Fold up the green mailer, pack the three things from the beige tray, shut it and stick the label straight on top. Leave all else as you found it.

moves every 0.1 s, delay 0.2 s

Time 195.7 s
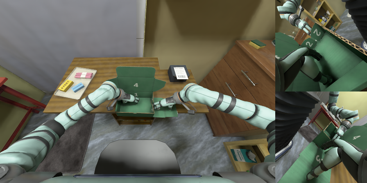C558 R534635303494600501400494505081t513489603i518590604m503590605e618582262 L486640315501599514400501495065t511499604i517422605m504422605e405610269 E500548

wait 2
R499500500
hold
R499499501
hold
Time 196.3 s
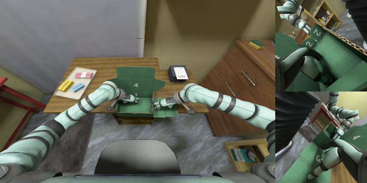C558 R534636303495600501400495505081t513489603i518589604m503590605e618582262 L486640315501599514400501495065t511499604i517422605m504422605e405610269 E500548

R499499500
R501499498501501501500t500503501i500497501m500497500
R507496491506503504500t500508501i500492501m500491500
R512493482511506507500t500511501i500489501m500487500
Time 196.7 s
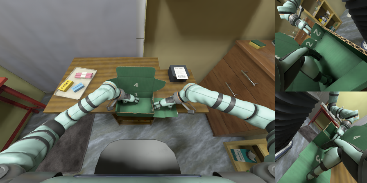C558 R534636303494600501400494505081t513489603i518589604m503590605e618582262 L486640315501599514400501495065t511499604i517422605m504422605e405610269 E500548

R514497475513508508500t500512500i500488500m500487500
R513503471514508509500t500505500i500498500m500499500
R511507470514507509500t501517500i500491500m500495500
R509510471514507509500t500503500i500497500m500497500
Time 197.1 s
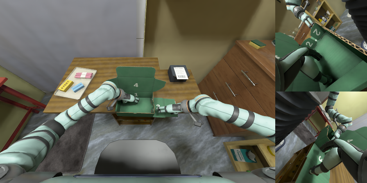C558 R539634295485597518402483513061t513502604i518576606m503576605e624579248 L486640315501599514400501495065t511499604i517422605m504422605e405610269 E500548

R505513477513507509500t500512500i500493500m500494500
R501516484513508508500t500496500i500501500m500499500
R499524491514508508500
R498531496513507508500
